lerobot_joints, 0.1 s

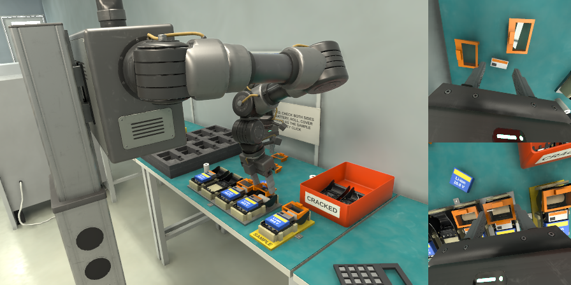R joints 87 7 -120 119 -68 -33 14, 415 -91 76, 27 3 -96, 11 -99 0, 61. L joints 83 7 -118 52 -63 12 -125, 629 168 51, 0 0 -100, -100 -9 0, 59. Torso joints 692. Base. Camera -121 -793 553, 44 83 -34, 87 -49 -8
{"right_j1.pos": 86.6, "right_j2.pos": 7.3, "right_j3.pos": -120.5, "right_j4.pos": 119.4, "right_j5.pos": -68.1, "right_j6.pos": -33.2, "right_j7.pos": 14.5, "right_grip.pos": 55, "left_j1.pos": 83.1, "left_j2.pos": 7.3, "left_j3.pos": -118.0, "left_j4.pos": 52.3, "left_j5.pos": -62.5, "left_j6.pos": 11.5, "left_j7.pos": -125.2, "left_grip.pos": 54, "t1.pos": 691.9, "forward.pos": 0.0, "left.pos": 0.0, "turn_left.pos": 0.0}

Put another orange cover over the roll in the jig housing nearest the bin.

{"right_j1.pos": 86.6, "right_j2.pos": 7.2, "right_j3.pos": -120.5, "right_j4.pos": 119.4, "right_j5.pos": -68.2, "right_j6.pos": -33.2, "right_j7.pos": 14.5, "right_grip.pos": 46, "left_j1.pos": 83.1, "left_j2.pos": 7.2, "left_j3.pos": -118.0, "left_j4.pos": 52.2, "left_j5.pos": -62.4, "left_j6.pos": 11.4, "left_j7.pos": -125.3, "left_grip.pos": 54, "t1.pos": 691.9, "forward.pos": 0.0, "left.pos": 0.0, "turn_left.pos": 0.0}
